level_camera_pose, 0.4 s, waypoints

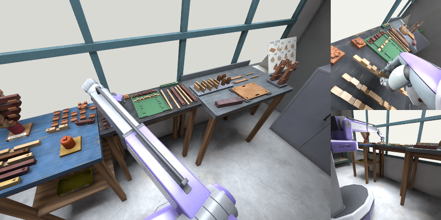R -310 613 693, 0 100 0, 90 0 44, 7, tips 15 37 122, 24 59 122, 7 59 122, -8 28 66, -17 31 57. Base. Camera 1487, 0 68 73, 100 0 0
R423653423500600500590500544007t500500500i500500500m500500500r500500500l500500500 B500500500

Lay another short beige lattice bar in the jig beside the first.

R435651432498600507563496578000t501510496i499494499m499494497r500500497
